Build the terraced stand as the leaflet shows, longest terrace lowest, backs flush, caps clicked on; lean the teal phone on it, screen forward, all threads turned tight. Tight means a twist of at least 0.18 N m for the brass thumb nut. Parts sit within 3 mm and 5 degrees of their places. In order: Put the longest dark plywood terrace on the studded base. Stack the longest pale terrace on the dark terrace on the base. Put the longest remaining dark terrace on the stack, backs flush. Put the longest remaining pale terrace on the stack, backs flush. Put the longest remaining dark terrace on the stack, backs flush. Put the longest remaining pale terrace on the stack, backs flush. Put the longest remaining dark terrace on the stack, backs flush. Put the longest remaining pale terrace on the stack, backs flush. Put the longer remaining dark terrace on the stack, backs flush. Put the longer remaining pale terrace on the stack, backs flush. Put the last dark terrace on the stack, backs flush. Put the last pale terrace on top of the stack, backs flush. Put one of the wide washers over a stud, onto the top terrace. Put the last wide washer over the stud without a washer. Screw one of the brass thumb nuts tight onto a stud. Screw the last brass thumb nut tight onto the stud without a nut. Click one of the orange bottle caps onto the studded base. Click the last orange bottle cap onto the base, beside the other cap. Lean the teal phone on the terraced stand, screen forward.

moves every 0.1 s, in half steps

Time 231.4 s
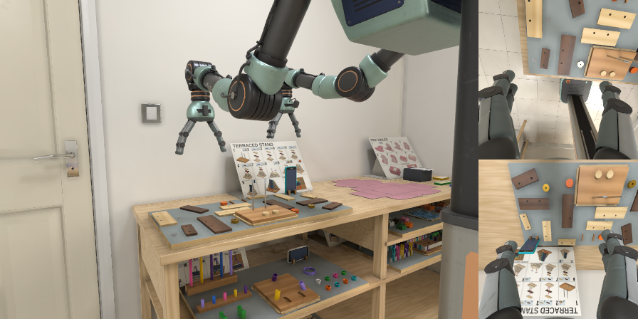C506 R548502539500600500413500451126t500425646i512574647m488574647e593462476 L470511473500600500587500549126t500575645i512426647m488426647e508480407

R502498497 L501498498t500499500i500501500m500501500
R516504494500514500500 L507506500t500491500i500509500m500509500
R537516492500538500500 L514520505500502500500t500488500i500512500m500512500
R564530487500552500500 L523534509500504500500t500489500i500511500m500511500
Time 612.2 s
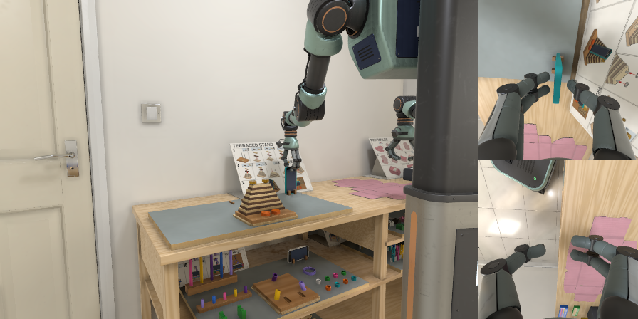C506 R673532541500600500446500584035t500474630i512526631m488525631e676499465 L562543582500600501453499588026t500522646i512479647m488479646e563478502

L500502498
L500500498
hold
Lt500495500i500504500m500504500
Lt500494500i500505500m500505500
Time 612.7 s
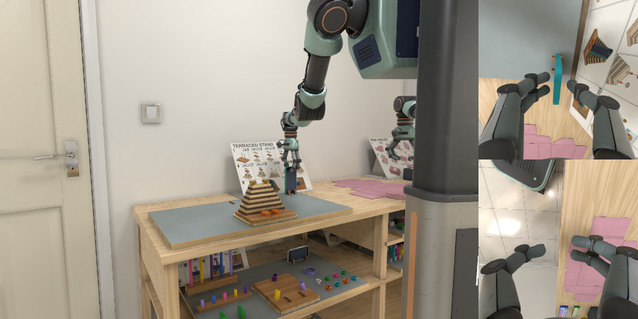C506 R673532541500600500446500584035t500474630i512526631m488525631e676499465 L562543583500600501453499588024t500521646i512480647m488480647e563478502

Lt500494500i500505500m500505500
Lt500494500i500505500m500505500
Lt500494500i500505500m500505500
Lt500494500i500505500m500505500
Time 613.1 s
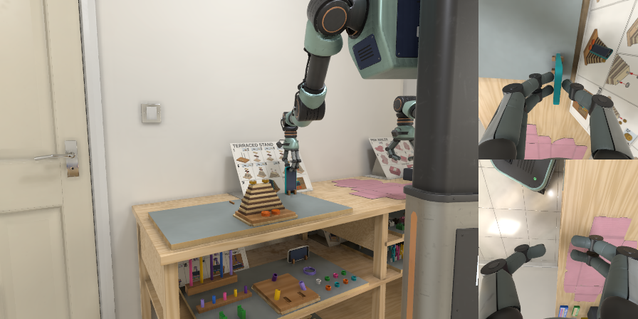C506 R673532541500600500446500584035t500474630i512526631m488525631e676499465 L562543582500600501453499588010t500513646i512486647m488486647e563478502

Lt500494500i500505500m500505500
Lt500498499i500501499m500501499
Lt500490495i500507497m500507497
Lt500482491i500514494m500514494
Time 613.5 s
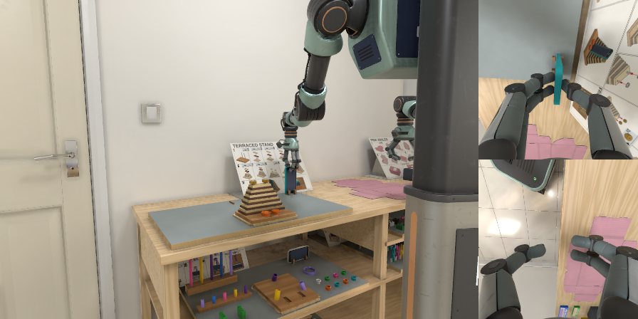C506 R673532541500600500446500584035t500474630i512526631m488525631e676499465 L562543582500600501453499588006t500511646i512488647m488488647e563478502

Lt500477487i500518492m500518492
hold
Li500518492m500518492
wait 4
L498496498
hold
hold
hold
L500480498
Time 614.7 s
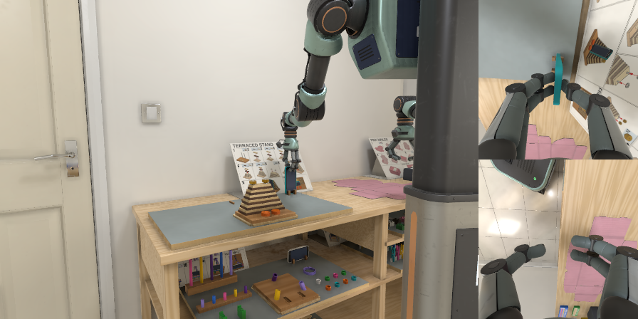C506 R673532541500600500446500584035t500474630i512526631m488525631e676499465 L562543582500600501453499588004t500510645i512489646m488488646e563478502

L499464492
L497460467
L494464436
L492476412
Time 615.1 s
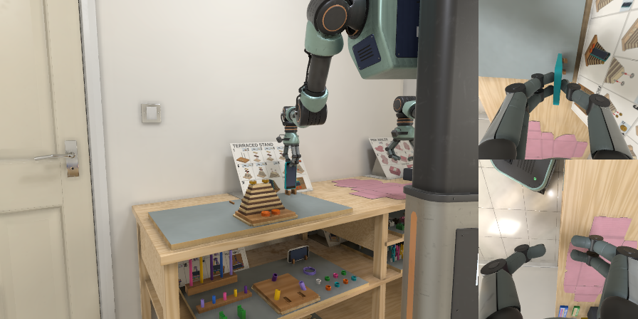C506 R673532541500600500446500584035t500474630i512526631m488525631e676499465 L562536576500600501453499588004t500510645i512489646m488488646e563483496

L488488395
L488498387
L489498389
L489500389
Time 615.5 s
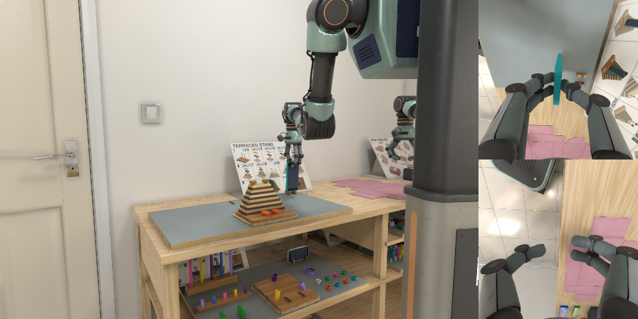C506 R673532540500600500446500584035t500474630i512526631m488525631e676499465 L559535554500600501453499588004t500510645i512489646m488488646e563495475

L487500391
L487500391
L489500391
L489500389
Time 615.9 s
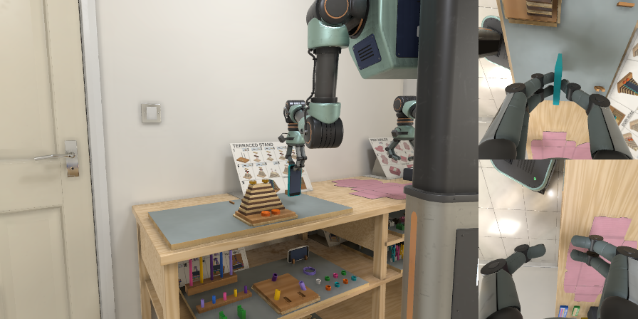C506 R673532541500600500446500584035t500474630i512526631m488525631e676499465 L557535531500600501453499588004t500510645i512489646m488488646e561500454

L487498391
L479498393
L468500398498500500500
L452500417490500496500
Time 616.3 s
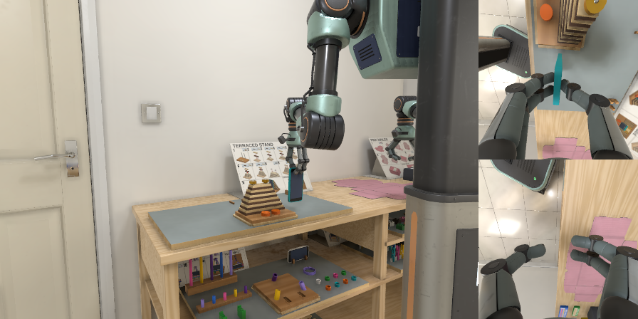C506 R673532540500600500446500584035t500474630i512526631m488525631e676499466 L552535508500600501453499588004t500509645i512489646m488488646e550498431

L440500432483500491500
L430500454482500489500
L424500472481500491500
L418498483481500491500
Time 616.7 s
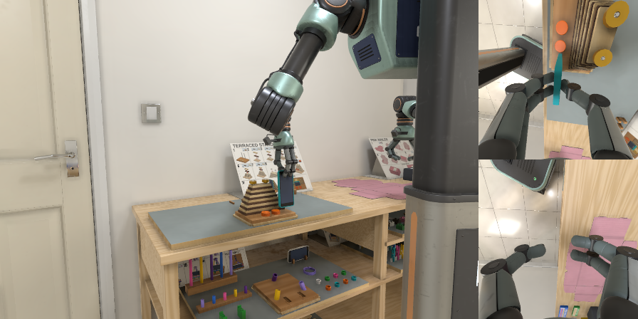C506 R673532541500600500446500584035t500474630i512526631m488525631e676499466 L538536497505599489454512588004t500509645i512489646m488488646e516483427

L414496496480500489500
L414494506480500489500
L432496518487500494500
L460498520
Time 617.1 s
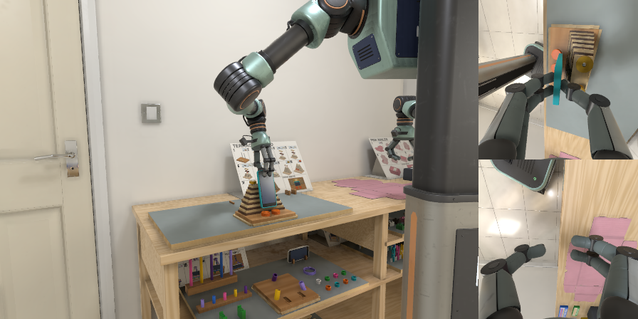C506 R673532541500600500446500584035t500474630i512526631m488525631e676499466 L521536498512596476455527585004t500509645i512489646m488488646e499470435

L484496514498500500500
L497496504t500479489i500519491m500519491
hold
hold
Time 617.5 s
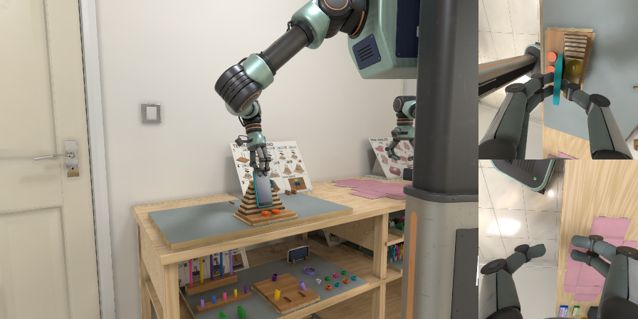C506 R673532541500600500446500584035t500474630i512526631m488525631e676499465 L519535500513596475455528585004t500509645i512489646m488488646e500471437

hold
hold
hold
L504498499
hold
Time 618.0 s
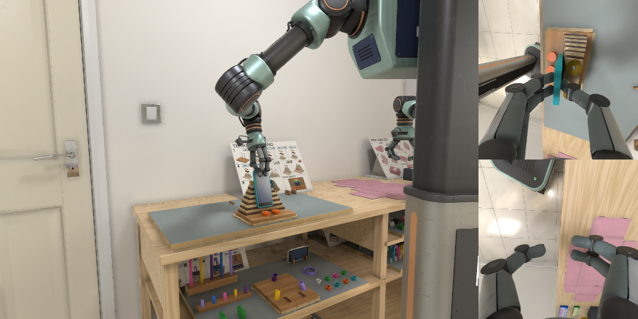C506 R673532541500600500446500584035t500474630i512526631m488525631e676499466 L519536500512596475455528585004t500509645i512489646m488488646e500471436

L502498498
hold
hold
hold
hold
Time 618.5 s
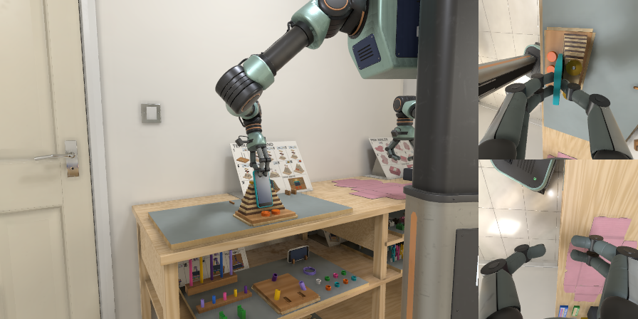C506 R673532541500600500446500584035t500474630i512526631m488525631e676499466 L519536500512596475455528585004t500509645i512489646m488488646e500471436

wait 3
L505498497
L507498495
L509500495
L507504495
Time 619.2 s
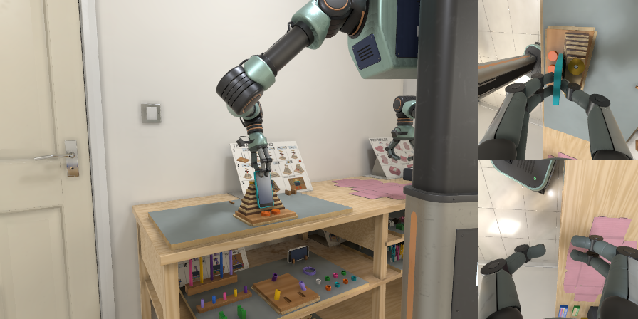C506 R673532541500600500446500584035t500474630i512526631m488525631e676499466 L520536500513596475455528585004t500509645i512489646m488488646e501472436

L505508495
L503508494
L503508496
L503508496
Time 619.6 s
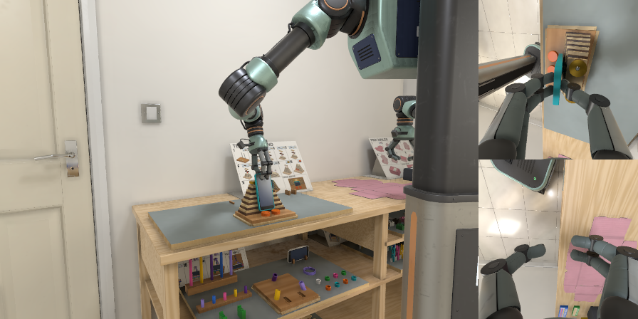C506 R673532541500600500446500584035t500474630i512526631m488525631e676499466 L520539499513596475455528585004t500509645i512489646m488488646e502473435

L502510498
L502510498502500500500
L502506498
hold
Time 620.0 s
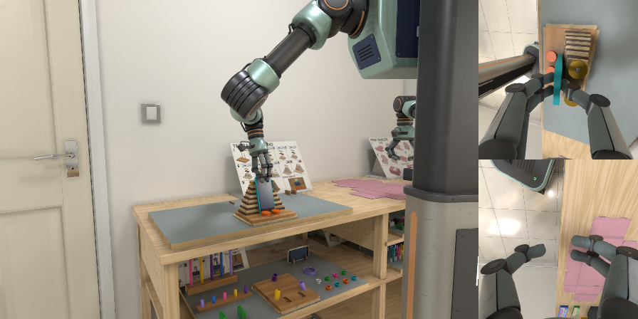C506 R673532541500600500446500584035t500474630i512526631m488525631e676499466 L521541499513596476455527585004t500509645i512489646m488488646e503475435

hold
L500500500t500490495i500510496m500510496
L497502504t500499500i500501500m500501500
L497502504t500501500i500499500m500499500
L497502504t500502500i500497500m500497500
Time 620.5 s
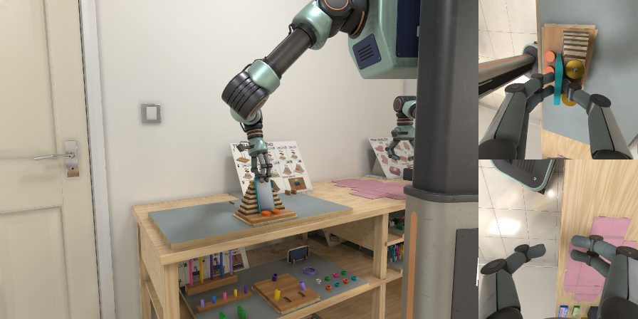C506 R673532541500600500446500584035t500474630i512526631m488525631e676499466 L520541500513596476455527585007t500511646i512488647m488487647e504475436

Lt500503500i500496500m500496500
Lt500508500i500493500m500493500
L503498496500500500500i500495500m500495500
Lm500498500
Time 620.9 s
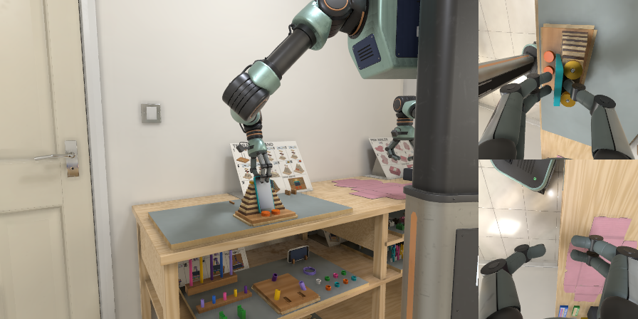C506 R673532541500600500446500584035t500474630i512526631m488525631e676499466 L520541500513596476455527585019t500518645i512482647m488481647e504476436

Lt500503500
hold
Lt500503500i500499500m500499500
L500496500t500506500i500496500m500496500
L498490502t500507500
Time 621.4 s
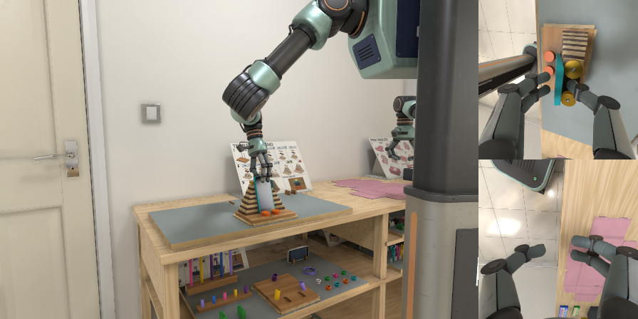C506 R673532541500600500446500584035t500474630i512526631m488525631e676499466 L520541501513596476455527585027t500523645i512479647m488479647e504476436

L495482503t500505500
L497476506t500500501
L497470506t500498500
L497466508
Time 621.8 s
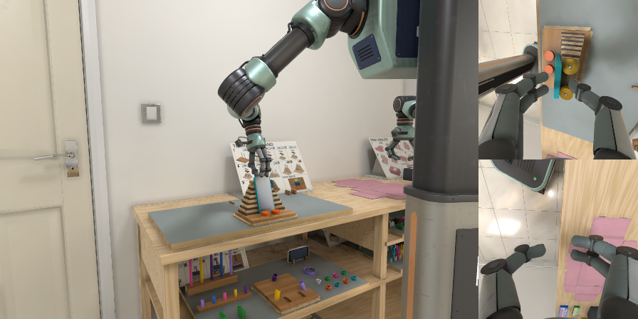C506 R673532541500600500446500584035t500474630i512526631m488525631e676499466 L519536502513596476455527585031t500525646i512477647m488477647e501473437

L499474504
L502486500
L502496498
hold
L500498498t500502500i500498500m500498500
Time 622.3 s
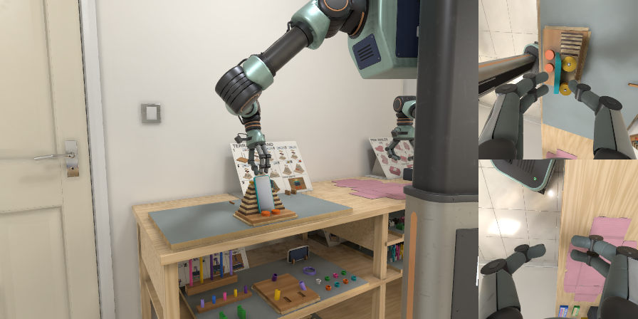C506 R673532541500600500446500584035t500474630i512526631m488525631e676499466 L518534503513596476455527585030t500524645i512477647m488477647e500471438

L489498492t500505500i500495500m500495500
L474498484m500495500
L461498478
L450498472
